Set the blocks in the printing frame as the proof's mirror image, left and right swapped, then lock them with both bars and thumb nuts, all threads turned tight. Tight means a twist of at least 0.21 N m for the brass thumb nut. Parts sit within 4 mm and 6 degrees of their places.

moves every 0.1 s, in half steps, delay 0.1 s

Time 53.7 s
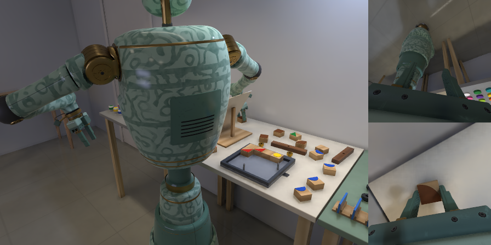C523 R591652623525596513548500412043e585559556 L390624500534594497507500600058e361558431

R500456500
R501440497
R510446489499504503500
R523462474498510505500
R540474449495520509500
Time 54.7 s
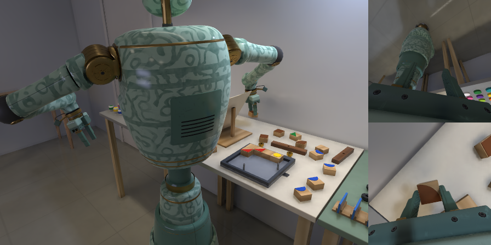C523 R605636602516599503518500402043e606539542 L390624500534594498507500600058e361558431

R514494386500574509500
R498496386501578506500
R484496389500578504500e516452462
R472498392499580503500e510458469
R461500395497580499500
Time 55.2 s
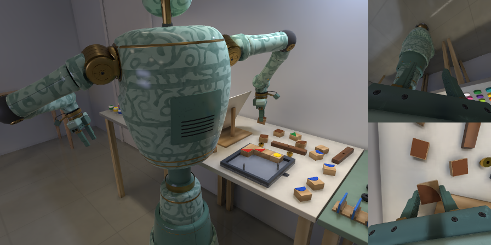C523 R607635569507600496446501416043e613520529 L390625500534594497507500600058e361558431

R454502396495580498500
R447502399495578498500
R443504401495576498500
R440504402493576499500
R437504406491576500500
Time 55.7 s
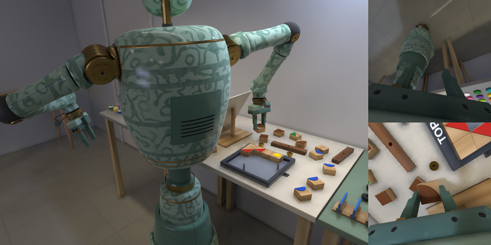C523 R593635541503599488403500475043e613515527 L390624500534594497507500600058e361558431

R435506407491574500500e507510490
R434506405490572502500e506520489
R433506407491570504500
R433508412491568504500
R438510418491564504500
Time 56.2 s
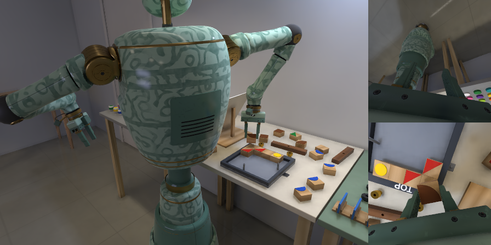C523 R576637516491598481409499541043e615520525 L390624500534594498507500600058e361558431

R445510428492556506500
R461508448494540505500
R476506467497524503500
R488504483498512501500
hold
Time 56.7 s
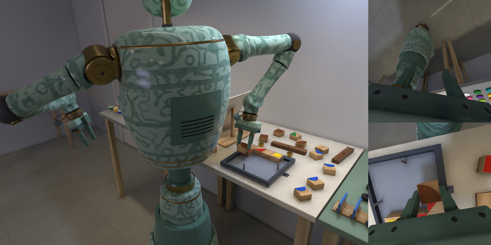C523 R564639501480596481430499572043e615527526 L390624500534594498507500600058e361558431

hold
hold
R499516503500502500500e492514517
R498534505e487536534
R498538505500502500500
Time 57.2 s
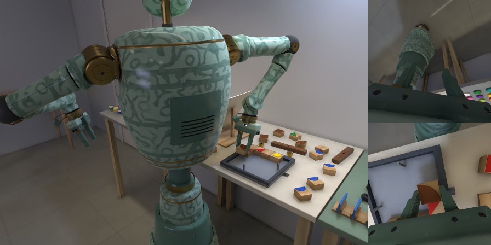C523 R564642501480596481432500573043e614529527 L390624500534594498507500600058e361558431

R499534503
R501526506
R501516511
R501508511
R500504504500500500512
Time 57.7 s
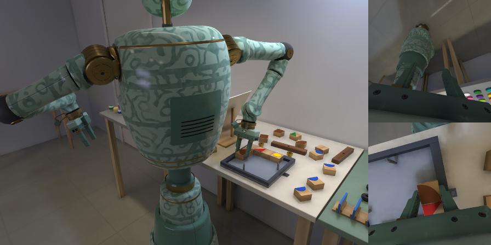C523 R564649503480596481432500573043e611536533 L390624500534594498507500600058e361558431

hold
hold
hold
R500496500
R501470497
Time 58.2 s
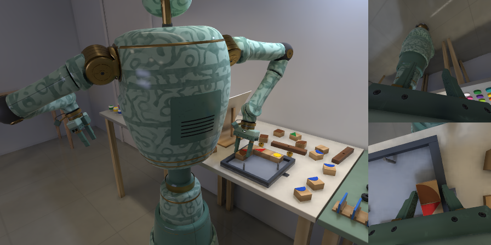C523 R564649504479596481432500573055e611537533 L390624500534594498507500600058e361558431

R500446496
R500460496e510462482 Le500500500
Re502486499
R500498500
hold
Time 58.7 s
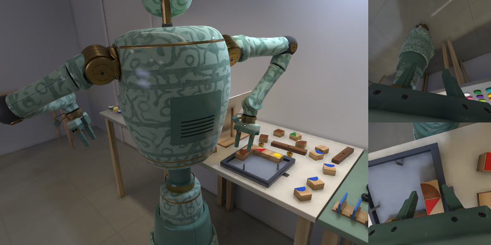C523 R564642503480596481432500573055e613529530 L390624500534594497507500600058e361558431

hold
B499499494
B497498483
B495496470
B493495459
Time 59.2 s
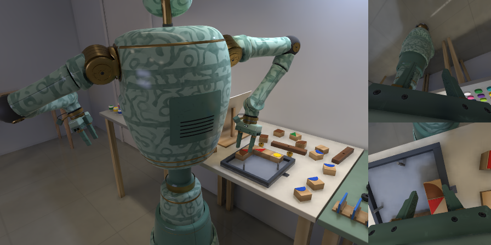C523 R567642499479596482436500577055e618529523 L393625504534594496512500599058e361558437

B491494449
B489493440
B487492433
B486492428
B486491424
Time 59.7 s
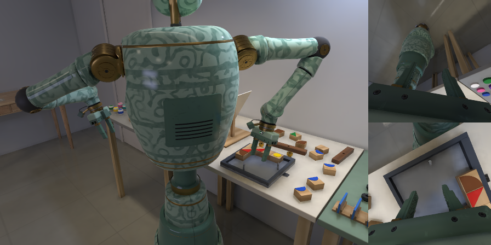C523 R579642476475596487455500589055e634529488 L411624521532594488535500594058e364558463

B486491423
B486491424
B487492427
B488492433
B489493440
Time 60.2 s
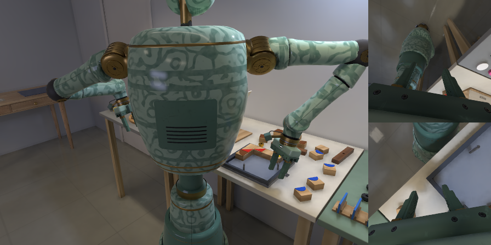C523 R586642446472596495482500598055e641529442 L437624536528594479560500580058e376558494

B491494448
B493495457
B494496469
B496498481
hold
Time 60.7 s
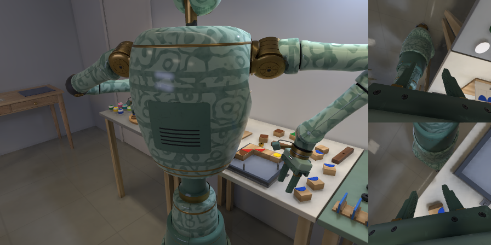C523 R586642430472596499496500600055e641529420 L451624541524594476570500571058e384558506

hold
hold
hold
R499500498
hold
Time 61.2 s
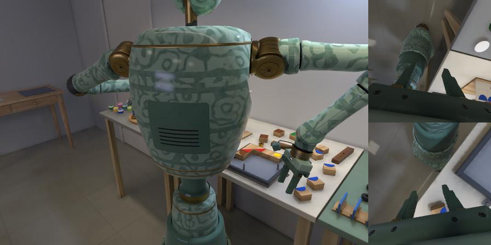C523 R586642430472596499496500600055e640529418 L452624541524594476571500571058e385558507

hold
R502498504500498500503 L502500499
R506496517500494496500 L516502497500492500500
R512492536501486488500 L537508494499482498500
R527488569502474481500 L567514489498470496500
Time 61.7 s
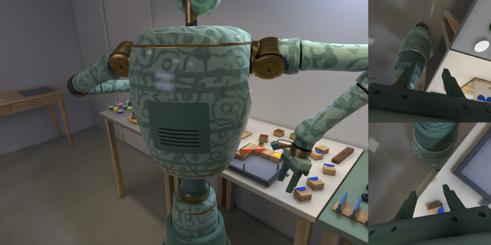C523 R586641433474597498493500600058e640529418 L454625540526594477567500574058e385559508

R540486596504466474500 L594520483497458495500
R553488606506462471500 L609522483497452495500
R563492608511460471500 L612522481497450495500
R574496603512466473500 L612522481499448494500
R584500598511472475500 L613522479498448492500e564574490
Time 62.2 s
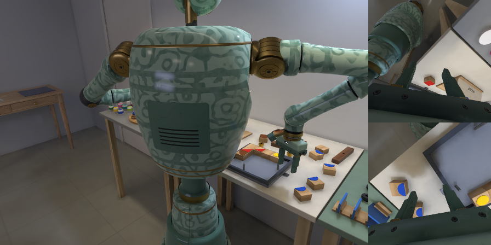C523 R602638461501600501458500591058e642535425 L484631536538592489527500596058e398576510

R593506587510478482500 L612522480498448492500e574576484
R600508579508486488500 L610522480499448494500e582576478
R604510573504498494500 L610524480502450495500e591574469
R605510571501506497500 L610526480504450494500
R604508569497516503500 L604530483504452494500
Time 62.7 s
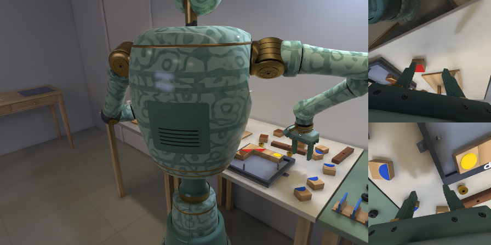C523 R629641483511599506450500587058e643538430 L514638530544589509480500598058e422596503

R602506568495522509500 L596534484502456495500
R591512568497526512500 L571534487502466495500
R577520562495528513500 L542526492501480497500
R553522544496522511500e495530557 L515516495502490499500
R530520526498512505500 L502506499
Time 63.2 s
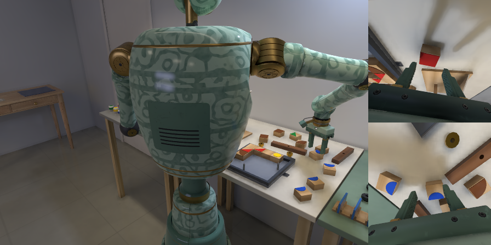C523 R652645500500600500470500596058e642545444 L531645528543588522454500589058e439603494

R511512510500506500500
hold
hold
R501500497500500500500
hold
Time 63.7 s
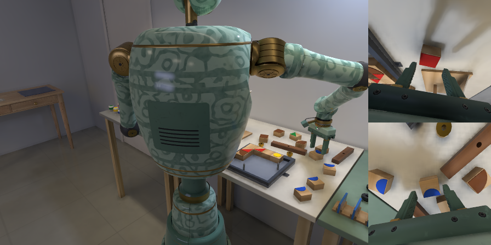C523 R653647502500600500473500596058e642547446 L531645528543588522454500589058e439603494

L501510497500502500500
L504530494
L502536495500502500500
L501526497500502500500
L499514498500502500478
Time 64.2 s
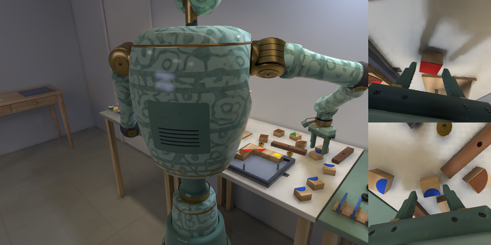C523 R653647502500600500473500596058e642547446 L531652527543588521456500590058e439604493

hold
hold
hold
Le500498509
L500500500500500500490e494492525
Le492488535
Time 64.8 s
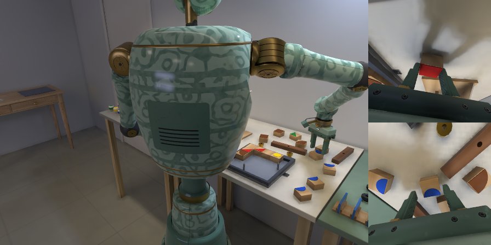C523 R653647502500600500473500596058e642547446 L531652526543588521456500590043e439603494

L498494501e494490529
L498486501e496494515
L500468500e500496509
L502444499
L506442495500504500500
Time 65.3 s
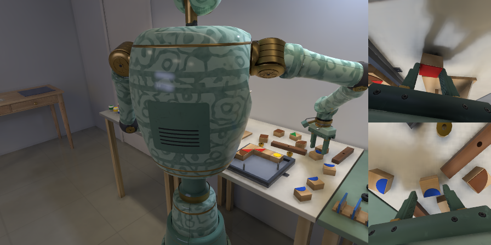C523 R653647502500600500473500596058e642547446 L531647527543588521456500590043e437601500

L517456488500514500500
L541472475500532500500
L570482457498554501500
L589490444499568503500
R500500500 L596494441500574500500
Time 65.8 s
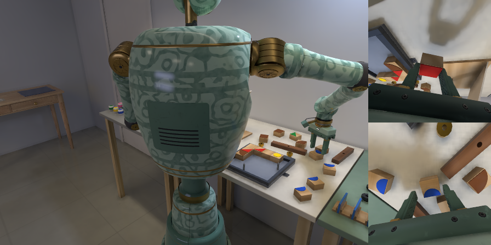C523 R653647502500600500473500596058e642547446 L540638521547588510479500598043e444600506

L599498437500578500500
L599498437500578500500
L595500439500576500500
L589502444498570501500
L571502454500556500500
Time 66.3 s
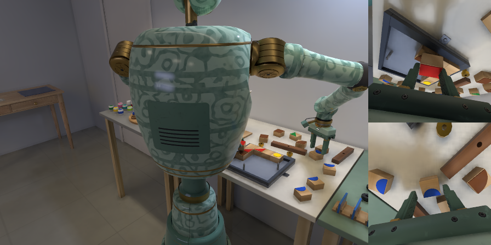C523 R653647502500600500473500596058e642547446 L569638503540588474554500584043e478589514

L546502470499536498500
L521502484499520498500
L506500495
hold
hold
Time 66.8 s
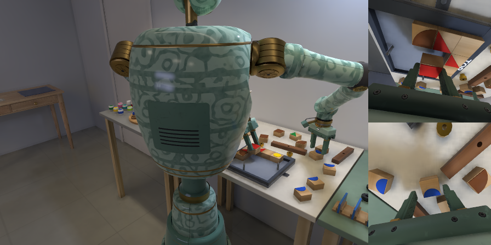C523 R653647502500600500473500596058e642547446 L578639497533588465573500568043e488585511

L500518500e503492507
L499536498e507490510
L498538501e507492506
R500502500 L498534501e506494504
R498518501 L495524504e503496503
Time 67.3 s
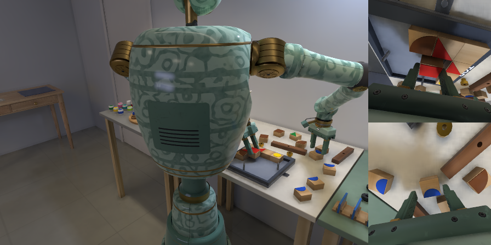C523 R653647502500600500473500596058e642547446 L578646497533588465573500569043e489583513

R499532503 L494516507
R499530503 L496508506
R500520500500500500478 L495506504501500502510
L495502504501500502506
R498500501
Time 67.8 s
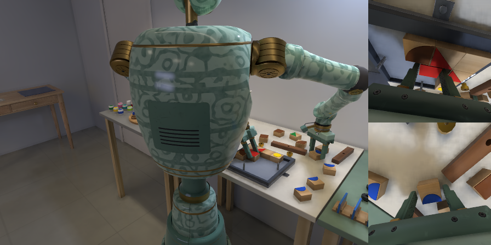C523 R653653502500600500473500596050e641550449 L577649498533588465573500568053e489583513

hold
R499498498 L501498497505500497500
R500490500 L507492492520500482500
R500476500500500500490 L514484487532500465500
R500454500 L515484495526500470500
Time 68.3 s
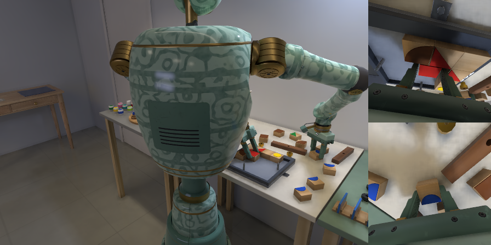C523 R653652502500600500473500596043e641549448 L578648498541587474572487568049e483586514

R497440499 L517490508513500485500
R498458501 L519496518506500493500
R497484499 L517498518501500497500
R493492499500498500500 L508500512
R488490499
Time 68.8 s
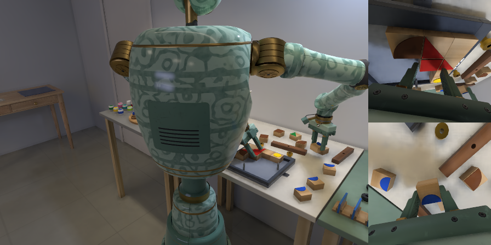C523 R653643502500600500473500596043e642544444 L582647499550585481570473566051e484585514

R480488500500498500500 L498498501
R469488499500496500500 L494496496501500502500
R441486496500490500500 L493480494492500510500
R417488492500488500500 L492464497482498519500
R397492490498486501500 L478470501488500517500
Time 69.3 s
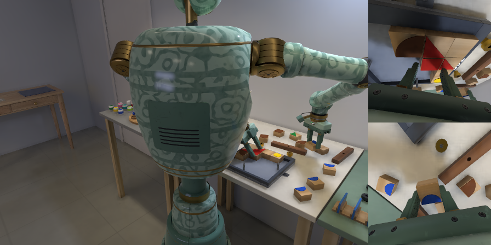C523 R642639501500600501467500595043e643542442 L581644499546586478571480567049e486583515

R386498491498484501500 L458488508499502512500
R379498492500482500500 L425496519505502511500
R379498490500482500500 L398496527508502514500
R380498489501482502500e494522534 L382496530512502517500
R381500491501482502500e491526544 L375498531511502519500
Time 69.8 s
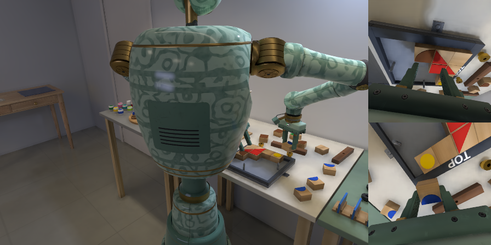C523 R611639499500600500453500588043e642547446 L563640504534592479574488566049e470583525

R381500491500484500500 L375498531511502519500
R381500491498484501500 L375498531510502517500
R381498491499484503500 L375498531510502517500
R382498488501484502500 L374498532511502519500
R385500489500484500500 L374496532511502519500
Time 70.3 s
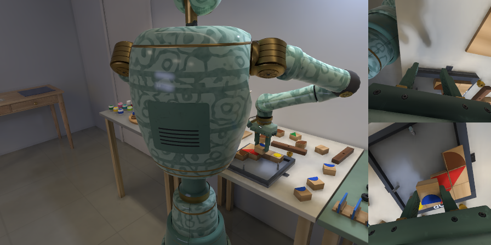C523 R578639496500600500440500580043e635559462 L529640512519598489576493564049e446578534

R393502492500484500500 L375496529511502519500
R420504493500488500500 L377498530511500519500
R449506495501492502500 L385498528510500517500
R476504496 L413498520508500514500
L444498512505500511500
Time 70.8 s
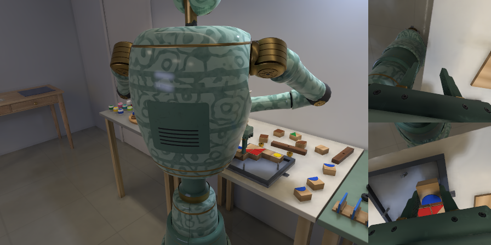C523 R557640494500600500431500572043e625569474 L497639520504600499577498563049e424570535

L472500506
hold
R500498500
hold
hold
hold
